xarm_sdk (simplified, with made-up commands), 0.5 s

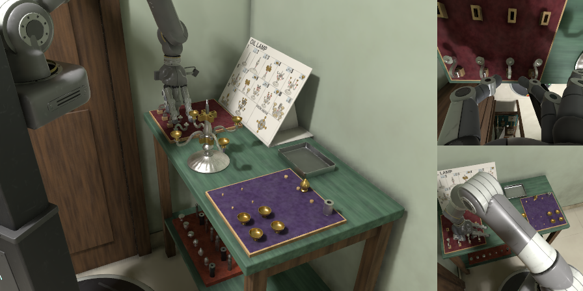R 586 -28 77, -12 2 -99, -63 -78 6, 33, tips 0 -29 175, 30 122 159, 0 27 178, -30 125 157. Base. Camera -516 -772 712, 77 38 -51, 44 -90 -1
arm.set_servo_cartesian([585.8, -28.1, 77.3, 176.4, 6.0, -39.2])
arm.set_gripper_position(185)
arm.move_thumb(0.0, -29.4, 175.5)
arm.move_index(30.3, 122.0, 159.5)
arm.move_middle(0.0, 27.1, 177.8)
arm.move_ring(-30.3, 124.7, 156.8)
base.move(0.0, 0.0, 0.0)

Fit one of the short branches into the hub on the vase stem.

arm.set_servo_cartesian([586.2, -26.8, 61.1, 176.5, 6.0, -39.2])
arm.set_gripper_position(86)
arm.move_thumb(0.0, -20.1, 173.4)
arm.move_index(30.3, 122.9, 158.6)
arm.move_middle(0.0, 14.6, 174.8)
arm.move_ring(-30.3, 120.7, 159.8)
base.move(0.3, 0.0, 0.0)
